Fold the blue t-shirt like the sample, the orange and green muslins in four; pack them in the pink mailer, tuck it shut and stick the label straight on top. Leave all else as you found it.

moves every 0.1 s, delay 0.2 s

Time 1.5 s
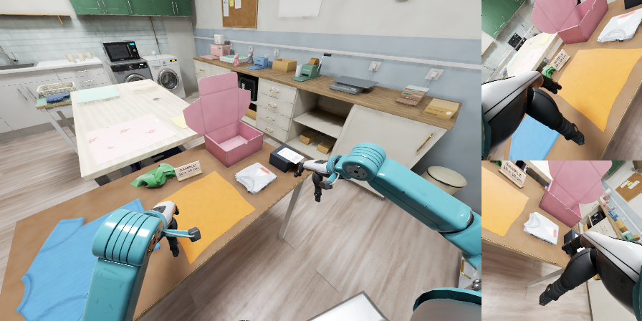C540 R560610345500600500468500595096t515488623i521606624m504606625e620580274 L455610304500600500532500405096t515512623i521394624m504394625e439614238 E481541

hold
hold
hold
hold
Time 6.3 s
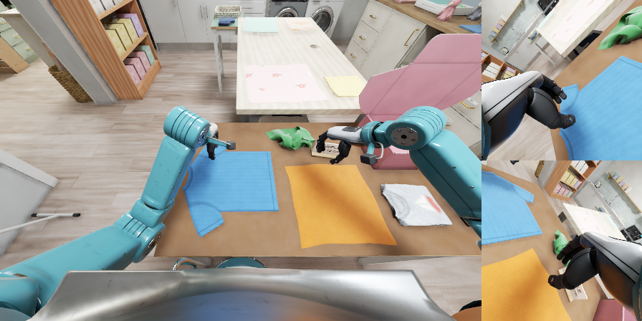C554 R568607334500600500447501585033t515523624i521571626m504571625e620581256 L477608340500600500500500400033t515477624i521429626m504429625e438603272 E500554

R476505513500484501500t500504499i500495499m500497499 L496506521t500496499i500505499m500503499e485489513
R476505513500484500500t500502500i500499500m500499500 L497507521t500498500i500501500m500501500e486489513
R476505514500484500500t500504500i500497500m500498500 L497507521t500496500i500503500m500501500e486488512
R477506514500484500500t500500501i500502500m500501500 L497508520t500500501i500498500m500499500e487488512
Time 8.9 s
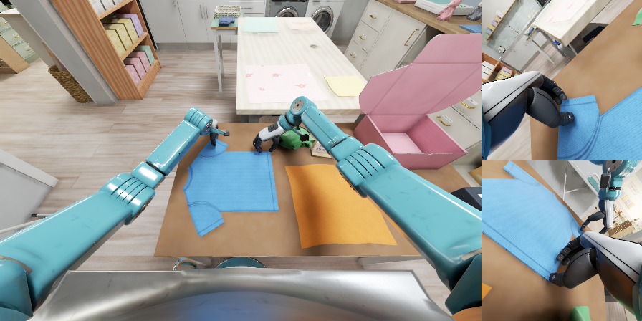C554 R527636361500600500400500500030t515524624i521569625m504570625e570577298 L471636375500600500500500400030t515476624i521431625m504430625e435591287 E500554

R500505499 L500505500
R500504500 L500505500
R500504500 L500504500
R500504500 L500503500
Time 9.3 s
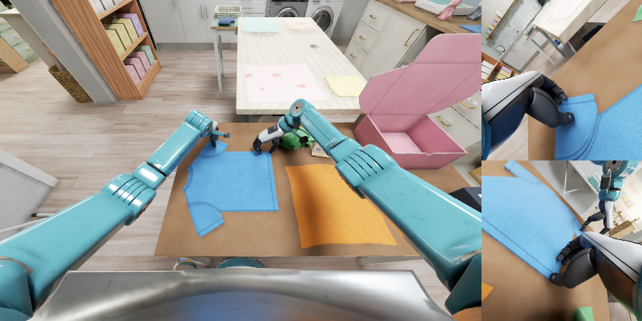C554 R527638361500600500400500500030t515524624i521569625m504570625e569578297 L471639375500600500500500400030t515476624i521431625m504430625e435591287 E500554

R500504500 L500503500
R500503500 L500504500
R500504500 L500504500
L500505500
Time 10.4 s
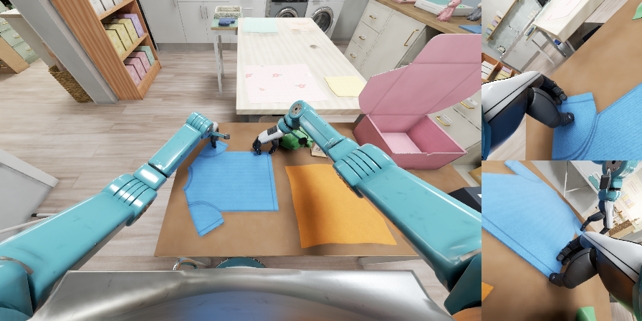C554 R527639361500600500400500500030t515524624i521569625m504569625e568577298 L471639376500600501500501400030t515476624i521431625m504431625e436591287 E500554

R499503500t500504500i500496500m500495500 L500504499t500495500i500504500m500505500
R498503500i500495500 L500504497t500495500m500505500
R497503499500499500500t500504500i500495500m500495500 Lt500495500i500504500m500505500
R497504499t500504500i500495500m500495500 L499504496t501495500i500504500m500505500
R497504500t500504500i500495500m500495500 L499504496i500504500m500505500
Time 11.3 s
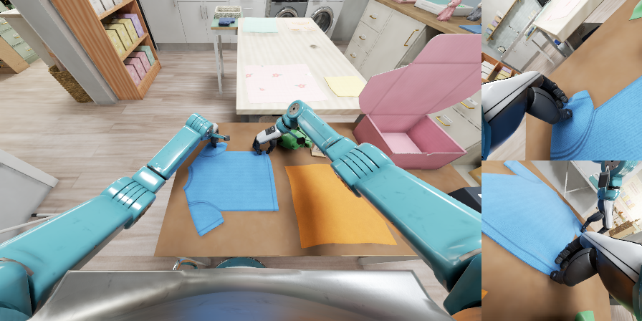C554 R525639361500600500400500499014t515530624i521559626m504558625e567577298 L471639374500600501500501400011t515467625i521440625m504442625e435593286 E500554

R498504500t500506500i500494500m500495500 L499505496t500495500i500505500m500505500
Rt500506500i500494500m500495500 Lt500495500i500505500m500505500
R499504499t500506500i500493499m500495500 Lt500495500i500505500m500505500
Rt500507500i500493498m500495500 L499504499t501494500i500505500m500506500
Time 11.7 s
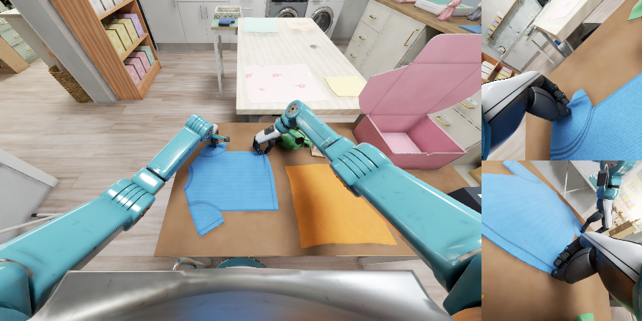C554 R524639361500600501400500500003t515535625i521554626m504552625e566577299 L472639373500600501500501400001t515462625i521445626m504448626e434593285 E500554

Rt501503499i500496499m500499500 Lt501493499i500506499
R500504500t502519493i498487495m500494497 Li500506498m500502499
Rt504534484i497478489m501489493 Lt502481493i499512495m500507496
Rt506543476i496471483m501486491 Lt504467484i498521490m501512493
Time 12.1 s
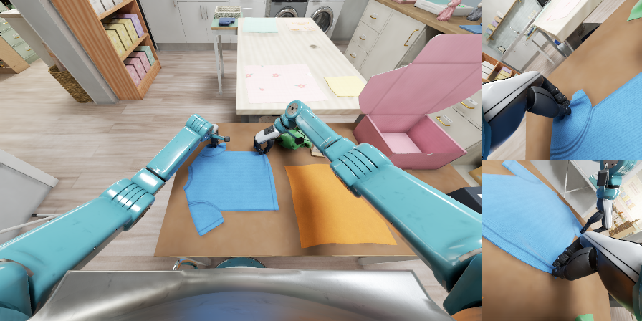C554 R524639361500600500400500500000t514537625i520549625m504549625e566577298 L471639373500600501500501400000t515461626i521449626m504450626e434593285 E500554

Lt506457475i497528485m502516491
Li497528484m502515491
Ri496473484
Lt507464478i497524486
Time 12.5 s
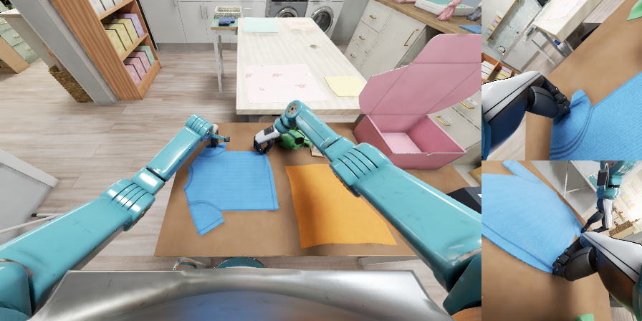C554 R524639361500600500400500500000t515538625i522549625m505548625e566577298 L472639372500600500500500400000t514454623i521454624m503451626e434593285 E500554

Li497522487
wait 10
R501501499501500500500 L499501499500500500500
R501500499502500500500 L499498499501500500500
R501497499503500500500 L499494498502500500500
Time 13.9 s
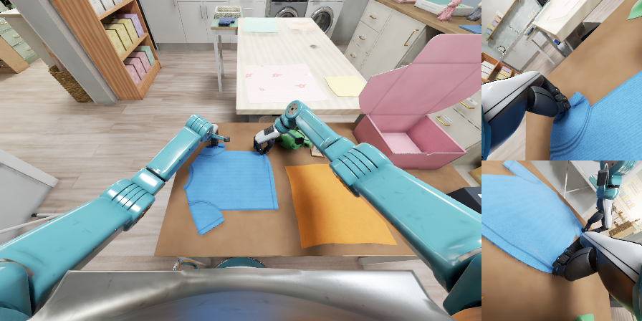C554 R524639361500600501400500499000t515538625i521549625m505548625e567578298 L471639372500600500500500400000t513452623i521454624m504451626e434593285 E500554

R500494498504501500500 L499489497503500500500
R500492497506501500500 L500486496504500500500
R500492496506500500500 L500485494504500500500
R500492495506500500500 L500485491504500500500
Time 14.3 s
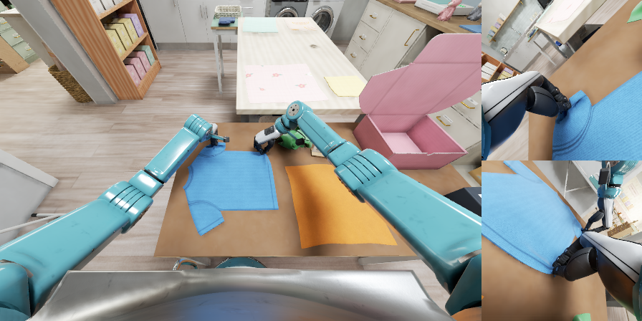C554 R524637360500600507400500500000t515538625i521549625m505548625e572581294 L471635371500600505500505400000t514452623i521454624m504450626e432595283 E500554

R500492494506500500500 L499486489505500500500
R500493493505500500500 L500489488504500500500
R500494493504500501500 L500491489504500500500
R500496495503499501500 L500494491503500500500
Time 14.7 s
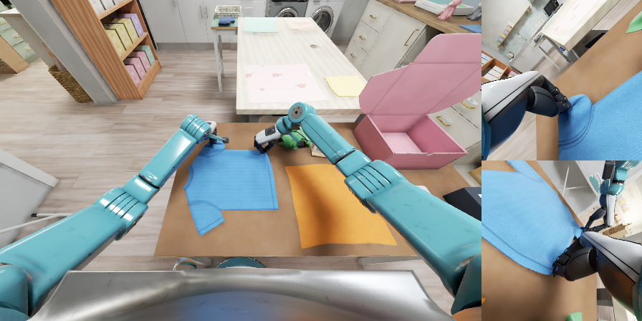C554 R524634359501599515400501500000t515538625i521549625m505548625e578585290 L471630367500599511500511401000t514452623i521454624m504450626e429597279 E500554

R500498497503499500500 L500496493502500500500
R500499498501500500500
hold
hold
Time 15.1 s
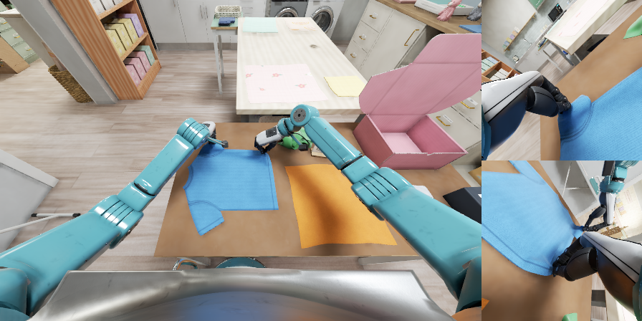C554 R524632357500598520400500499000t515539625i521549625m505548625e581587288 L471627364500599515500515401000t514452623i521454624m504450626e427599276 E500554

hold
hold
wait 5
R500500498502500500500 L500498497501500500500
R500499497503500500500 L500495494502500500500
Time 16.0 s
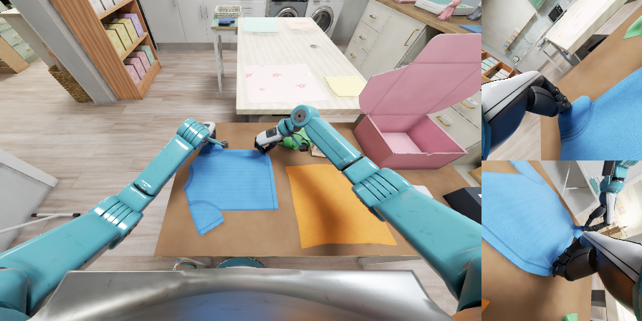C554 R524632357500598519400500500000t515538625i521549625m505548625e581587288 L471627364500599515500515401000t514452623i521454624m504450626e427599277 E500554

R500497495504500500500 L500493489504500500500
R500496493505500500500 L501492486505500500500
R500497491507500499500 L501492483506500500500
R500497490508500500500 L500492481506500500500
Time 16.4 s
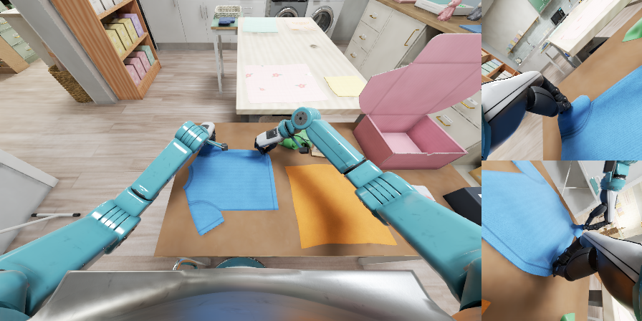C554 R524631355500597526400500500000t515539625i521549625m505548625e584589285 L471624359500598521500521402000t514452623i521454624m504450626e425601273 E500554

R500499489508500500500 L500495480506500500500
R500499489508500500500m501487493 L500497480506500500500
R500500489508500500500 L500500480506500500500e490506481
R500502488509500500500 L501502479507500500500e490506480
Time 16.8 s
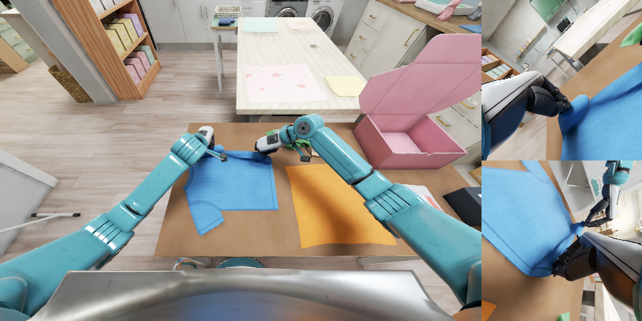C554 R524630351500593536400500500000t515539625i521549625m504548624e589592279 L471622352500596529500529404000t514452623i521454624m504450626e422604265 E500554

R501503488509500500500 L500505479507500500500
R500504488509499500500 L500507478506500500500
R500504488508500500500m502489493 L500508480506500500500
R500505488508500500500 L500509481506500500500
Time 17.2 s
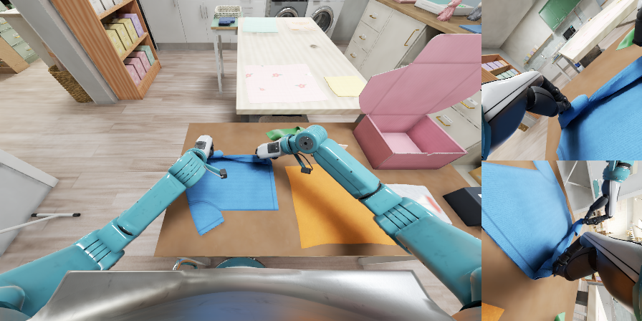C554 R524631347500588548400500500000t514539624i522549625m503546624e593595272 L471624344500593538500538407000t514452623i521454624m504450626e418607256 E500554

R500506489507500500500 L501510482505500500500
R500507490506500500500 L500512483504500500500
R500508491506500500500 L500514485504500500500
R500508492505500500500 L500515486504500500500
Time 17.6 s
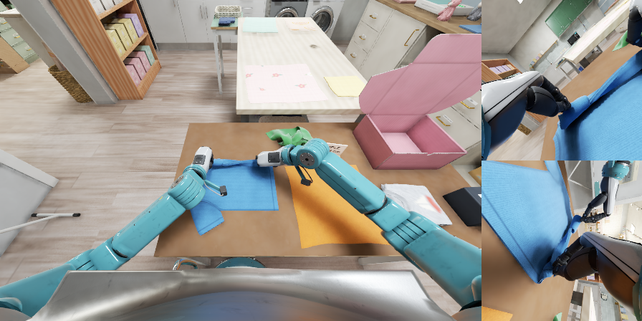C554 R524633342500582558400500500000t514539624i522549625m504546624e596598265 L471628335500589545500545411000t514452623i521454624m504450626e416609246 E500554

R500509493504500500500 L500516488503500500500
R500509494504500500500 L500515490502500500500
R500507496 L500512493
R500505498502500500500 L500508496501500500500
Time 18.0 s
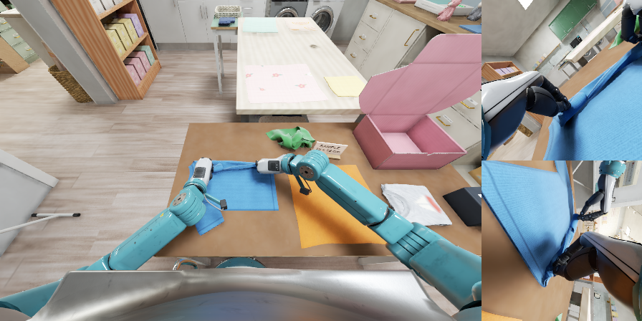C554 R524636339500578562400500500000t514539624i522549625m504546624e597600260 L472634331500587549500549413000t514452623i521454624m504450626e415610239 E500554

R500503499
L500502500
hold
R500500500 L500500500
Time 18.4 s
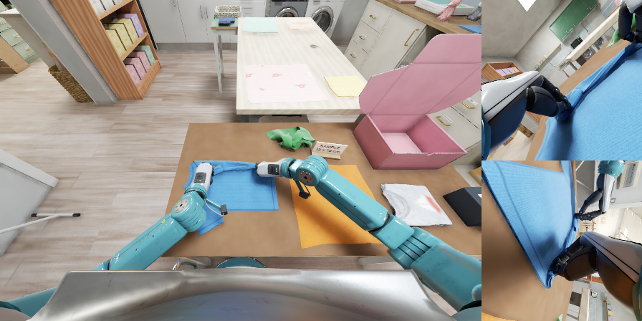C554 R524638339500577563400500500000t514539624i522549625m504546624e597600259 L472636330500587550500550413000t514452623i521454624m504450626e415610237 E500554

hold
R500500500502500500500 L500500500501500500500e498499501
R500500501506500500500 L500500500504500500500e498500498
R501501501509499500500 L499501499506499500500e500500495
R501501502510499500500 L500501498506500500500
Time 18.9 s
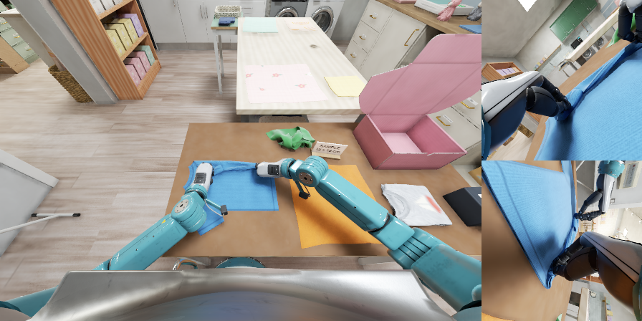C554 R524638339500575566400500500000t514539624i522549625m504546624e597601258 L472636330500586552500552414000t514452623i521454624m504450626e415610237 E500554

R501501502510500500500 L500501499507500500500
R501501502510500500500 L500502499507500501500
R501501501508500500500 L500501499505500500500
L500500500502500500500t507468480
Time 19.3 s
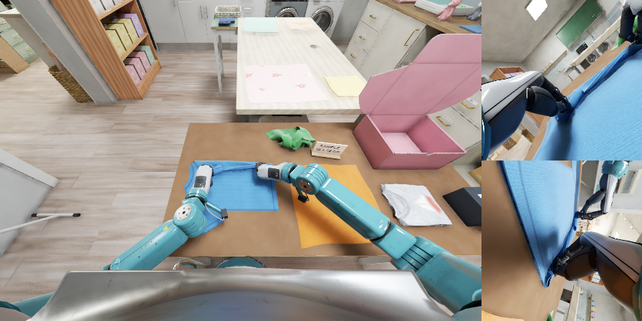C554 R524638340499565576400500499000t514539624i522549625m504546624e598602254 L471636330500580560500560420000t513450622i521455624m504452625e415610234 E500554

R500500500
L500500500
hold
hold
hold
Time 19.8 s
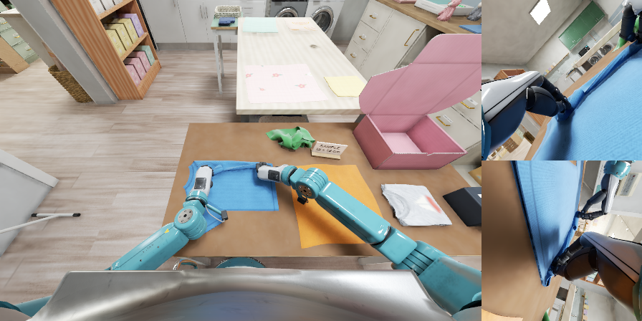C554 R525637340499562578400500499000t515539624i522549625m504546624e598602253 L471636330500579561500561421000t513451622i521455624m504452625e415610234 E500554

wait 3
Rt506536480i496476486m501491494 Lt507472483i497518489m501512493
Rt503520491i498491495m501501498 Lt504489493i499503497m500501497
Rt501499498i499509500m500512500 Lt502510501i500489501m500491499
Rt500491500i499512500m498514501 Lt502518502i500483502m500488500
Rt500489501i500511500m499514502 Li500486502m500489501
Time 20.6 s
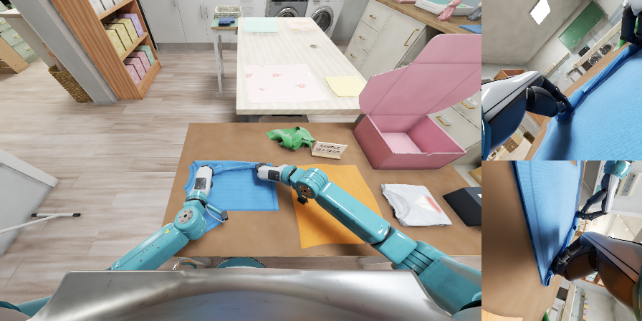C554 R525637340499562578400500499000t515541623i521553626m505551624e598602253 L471636330500579561500561421000t513450621i521452624m504449624e415610234 E500554

Ri500508500m500507502
Rt500496501i500503500m500502500
Rt500499500i501500500 Lt500503501
Rt500501500i500499500
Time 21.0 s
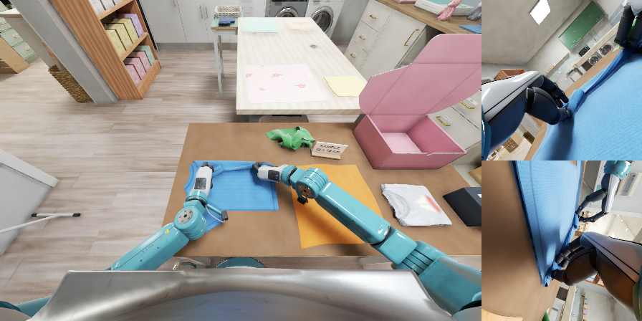C554 R525637340499562578400500499018t515530624i521563625m504563625e598602253 L471636330500579561500561421015t515468624i521438626m504438625e415610234 E500554

Ri500499500m500499500
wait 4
R500500500499500500500 L500500500498500500500
R500500499497500500500 L500500499495500500500
R500500498496500500500 L500500498492500500500
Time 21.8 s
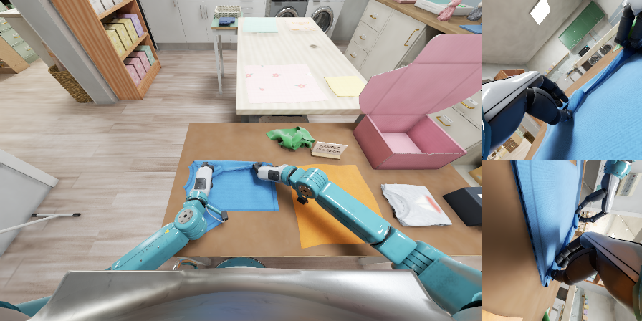C554 R525637340499563578400500499016t515531624i521562625m504562625e598602253 L471636330499580560500560420016t515469624i521438626m504438625e415610234 E500554

R500500496494500500500 L500500497490500500500
R500500494492500500500 L500500496488500500500
R500499494490500500500 L500500494486500500500
R500499493489500500500 L500501492485500500500
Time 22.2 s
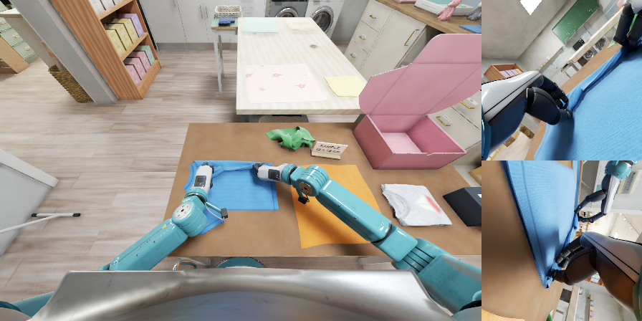C554 R525638338500569572400500499016t515531624i521562625m504562625e598601254 L471637328499587549500549413016t515469625i521438626m504438625e415610236 E500554

R500499492488500500500 L500500491484500500500
R500499490486500500500 L501500488484500500500
R500498489485500500500 L501500486483500500500
R500498488485500500500 L500500484485500500500e500499509
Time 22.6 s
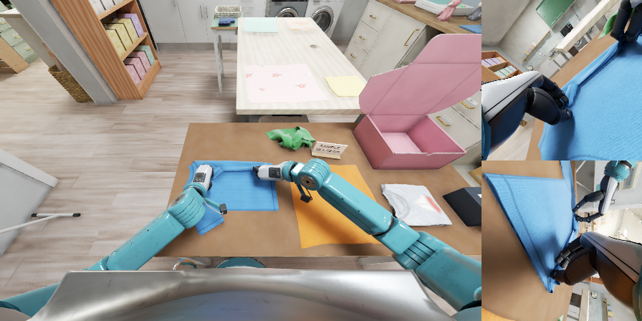C554 R525638334500581559400500499016t515531624i521562625m504562625e599600258 L471637323500596528501528404016t515469625i521438626m504438625e416610240 E500554

R500499487486500500500 L500500483487501500500
R500497488488500500500 L498499485490503500500
R501496488490500500500 L497496486492506500500
R503493489492500500500 L495493487494511501500
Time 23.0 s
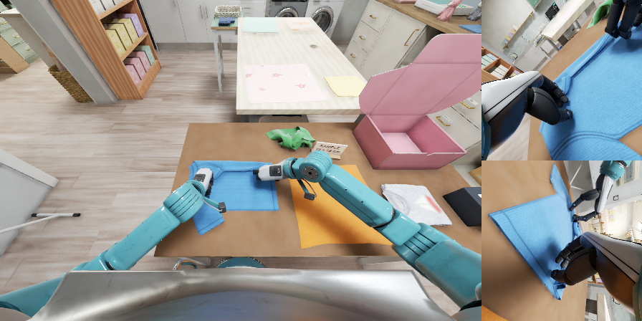C554 R525637328500591542400500500016t515531624i521562625m504562625e599598261 L471637316500600509498509400016t515469625i521438626m504438625e415610243 E500554

R504491489493500500500 L493491488495515501500
R505489489494500500500 L492490489496517500500
R506489488495500500500 L492489489497518500500
R506490489496500500500 L493490490498517500500
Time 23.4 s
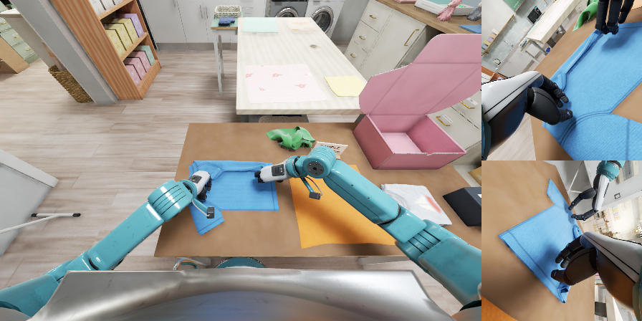C554 R526634323500595532400500499016t515531624i521562625m504562625e602596262 L469634310500600502479502402016t515469625i521438626m504438625e407606244 E500554

R505491489496500500500 L493491491499516500500
R505492489496500500500 L494492491500515500500
R505492489497500500500 L495492491500515500500
R506492490497500500500 L495492492500514500500
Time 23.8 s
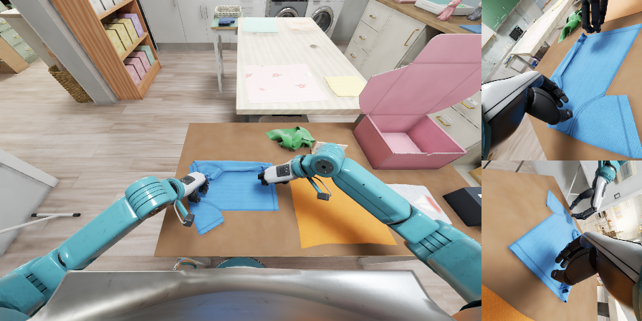C554 R529630318500596527400500500016t515531624i521562625m504562625e605594261 L466630306500600500456500410016t515469625i521438626m504438625e397599244 E500554

R506492490497500500500 L495492492499514500500
R506492490498500500500 L495492492499515500500
R505492490498500500500 L495492493500515500500
R506492490497500500500 L495492493500515499500
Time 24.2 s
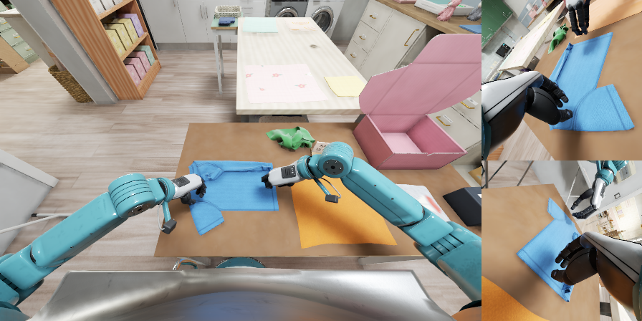C554 R531626314500597524400500500016t515531624i521562625m504562625e608592260 L464626302500600500438500422016t515469625i521438626m504438625e389592245 E500554

R507492490 L495492494500515499500
R506493490498500500500 L495493494500515500500
R506493491 L496493495500515500500
R506493492 L497494496499514500500
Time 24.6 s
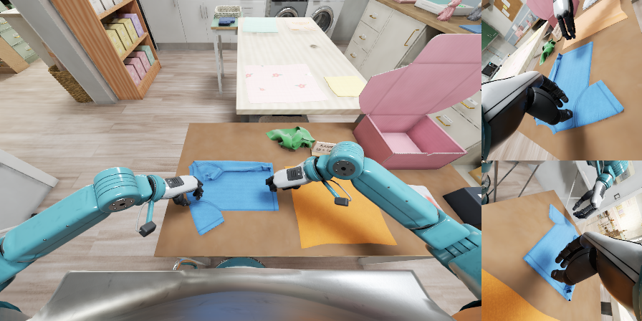C554 R534623309500598520400500500016t515531624i521562625m504562625e611590258 L462623299500600500420500440016t515469625i521438626m504438625e382585246 E500554

R506494493e505498495 L497494497499512500500
R504496495e503499496 L498496497500509500500
R503497496499500500500e502499498 L498497498500506500500
hold
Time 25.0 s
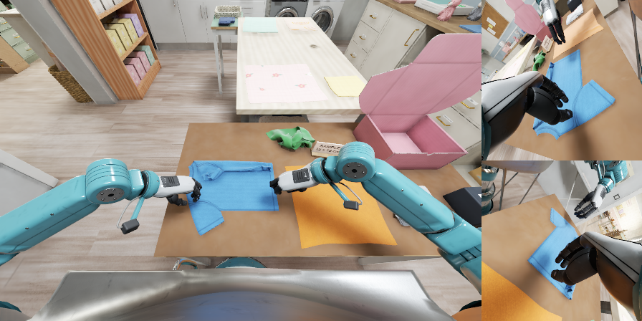C554 R536620306500598520400500500016t515531624i521562625m504562625e614588256 L461620298500600500412500452016t515469625i521438626m504438625e379580248 E500554

hold
hold
R499500504 L501500506500501500500t500505500i500495500m500495500
R497500510 L503500513
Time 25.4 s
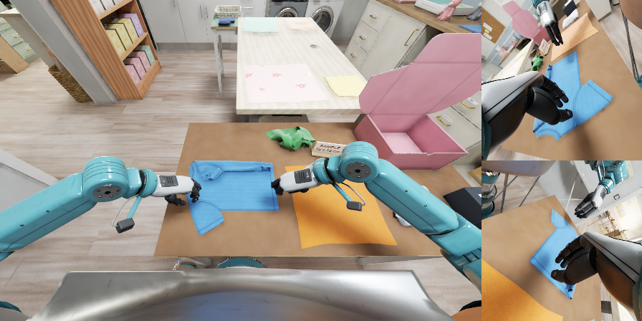C554 R537620306500598519400500500016t515531624i521562625m504562625e614588256 L460620298500600500411500454016t515469625i521438626m504438625e379580249 E500554

R496501517 L505501521500502500500t500504500
R495501521 L505502527500503500500
R494502525499500500500 L507502533500504500500
R493502528 L508502535500505500500
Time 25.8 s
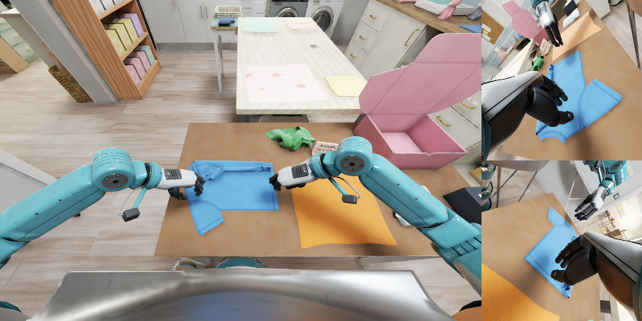C554 R535620313500598519400500500016t515531624i521562625m504562625e611589260 L462621308500600500409500458026t515474624i521433626m504433625e383583255 E500554

R493503529498500500500 L508503536500507500500
R494503528498500500500 L508504535500507500500
R494504527498500499500 L509504533501508500500
R494505526498500499500 L509505531501508500500
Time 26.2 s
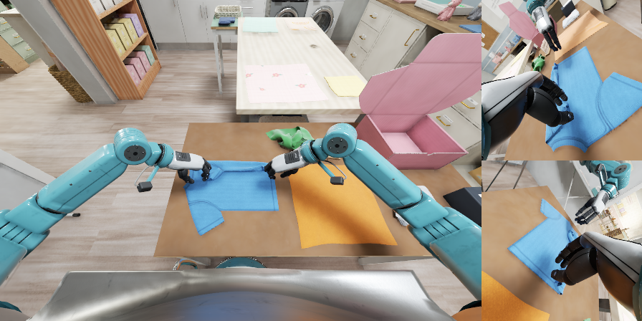C554 R532622325500599516400500499016t515531624i521562625m504562625e604590269 L466622323500600499406500467026t515474625i521433626m504433625e392585266 E500554

R494506526497500500500 L508506530501509500500
R495507525497500500500 L508506529500509500500
R495508525496501500500 L509507528500510500500
R495509526495501500500 L509509528501511500500
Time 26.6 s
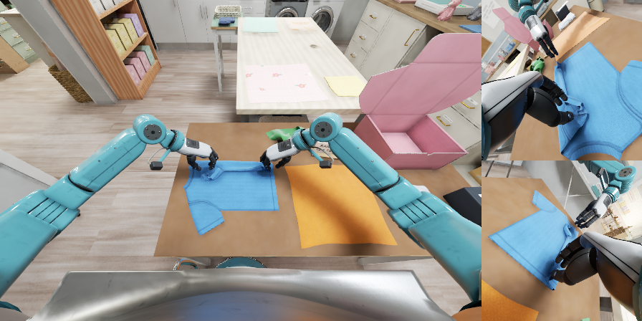C554 R530625336500599511400501499016t515531624i521562625m504562625e596589277 L469625335500600499402500480026t515474625i521433626m504433625e401585277 E500554

R495512526494500500500 L509512526501513500500
R495515523493500500500 L509516523500513500500
R497518514495500500500 L506519515500509500500
R499519506498500500500 L502520506501504501500
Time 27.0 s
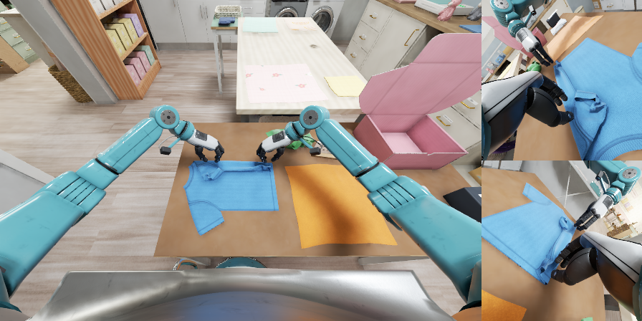C554 R527630345500600501400500499016t515531624i521562625m504562625e586587286 L473630346501600499400501498026t515474625i521433626m504433625e413584286 E500554

R500518501 L500518501
R500515500 L500515500
R500509500 L500509500
R500503500
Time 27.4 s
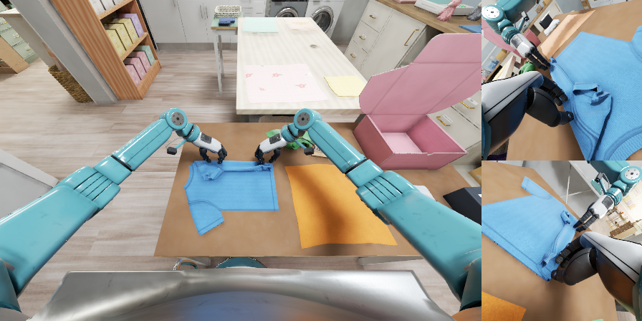C554 R527637346500600500400500499016t515531624i521562625m504562625e583588287 L473637346500600500400500500026t515474625i521433626m504433625e417585287 E500554

hold
hold
hold
R500500499 L500500498
R500500497 L500500495
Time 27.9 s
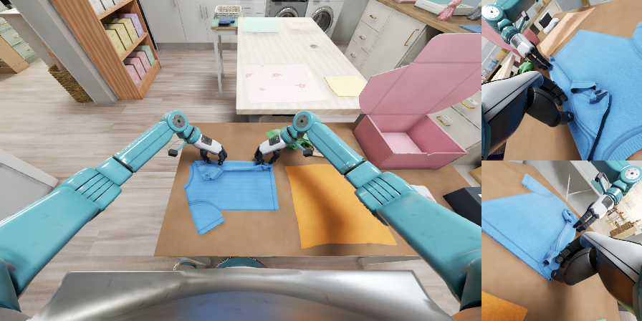C554 R527637346500600500400500499016t515531624i521562625m504562625e583588286 L473638346500600500400500500026t515474625i521433626m504433625e417585287 E500554

R500500495 L499500492
R500500493 L499500489
R500500492 L500500486
R500501491 L500500485
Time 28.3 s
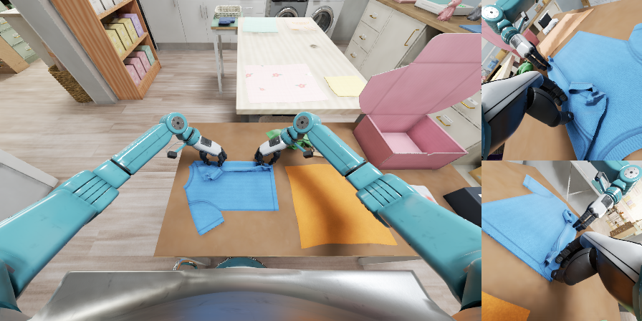C554 R527637344500600500400500500016t515531624i521562625m504562625e584589285 L473637343500600500400500500026t515474625i521433626m504433625e415586285 E500554

R500501490 L499500484499500499500
R500500490 L499500484
R500500491 L499500484m501500500
R500500491 L499500484
